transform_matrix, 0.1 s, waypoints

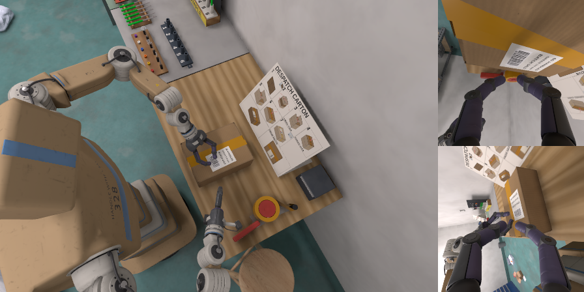R 390 -177 219, 55 69 -47, -29 -37 -88, 13, tips 0 -15 146, 0 15 146. L 439 -33 154, 23 -64 -73, 94 34 0, 19, tips 0 18 147, 0 -17 147. Base. Camera 274 -295 1133, 21 28 -94, 86 -51 4
right matrix: 0.782 -0.287 0.554 0.390 -0.624 -0.371 0.688 -0.177 0.008 -0.883 -0.469 0.219; gripper: 0.013; thumb: 0.000 -0.015 0.146; index: 0.000 0.015 0.146
left matrix: -0.249 0.940 0.233 0.439 0.690 0.341 -0.639 -0.033 -0.680 0.002 -0.733 0.154; gripper: 0.019; thumb: 0.000 0.018 0.147; index: 0.000 -0.017 0.147
base: 0.000 0.000 0.000

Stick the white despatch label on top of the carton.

right matrix: 0.778 -0.289 0.557 0.390 -0.628 -0.369 0.685 -0.177 0.008 -0.883 -0.469 0.218; index: 0.000 0.014 0.146
left matrix: -0.250 0.942 0.224 0.438 0.694 0.336 -0.637 -0.032 -0.675 -0.004 -0.737 0.160; gripper: 0.018; thumb: 0.000 0.018 0.146
